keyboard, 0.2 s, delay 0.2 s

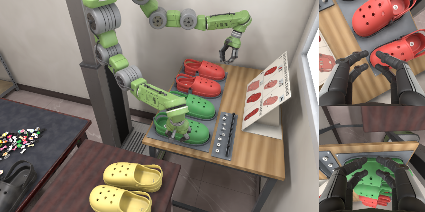R 63 803 714, 8 95 31, -94 -3 33, 19, tips 18 -18 146, 18 17 147, -18 17 146, -18 -18 147. L 384 747 1265, -29 94 -19, -67 -6 74, 16, tips 18 16 147, 18 -16 146, -18 -16 147, -18 16 147. Base. Camera 898, -2 66 75, 100 3 0

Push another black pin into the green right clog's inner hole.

L> x1 B 38 -6 0.0
